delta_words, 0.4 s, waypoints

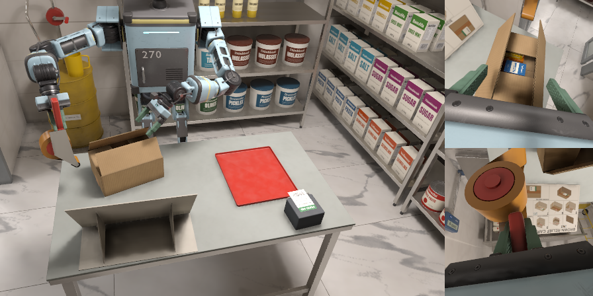R -558 791 1092, 31 75 -58, 85 5 52, 22. L -284 888 1266, -64 65 -41, -53 1 85, 110. Base. Camera 1124, 4 61 79, 100 -6 0

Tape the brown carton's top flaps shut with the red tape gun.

R right 5 down 6 away 2 tipaway 0 close 22 L left 12 down 12 near 7 tipaway 0 B500500499
